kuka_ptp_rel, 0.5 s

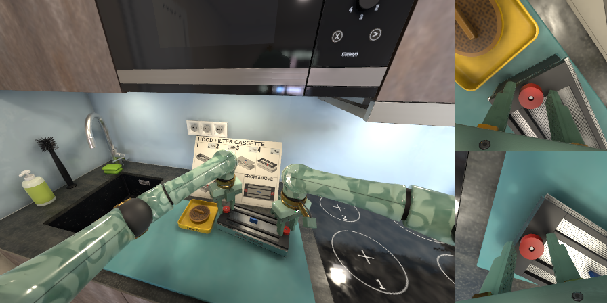R joints 94 19 -100 80 120 -96 56, 518 -86 77, -1 -2 -100, -56 83 -1, 38. L joints 69 17 -56 72 104 -130 -52, 557 132 76, 0 -1 -100, 61 -79 1, 38. Torso joints 381. Base. Camera 141 22 538, 87 22 -45, 24 -97 0

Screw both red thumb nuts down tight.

R: PTP_REL {A1 -4.74, A2 0.54, A3 7.27, A4 0.10, A5 -2.66, A6 -6.32, A7 -52.83}
L: PTP_REL {A1 2.55, A2 1.36, A3 -4.88, A4 -0.44, A5 1.82, A6 4.41, A7 53.83}
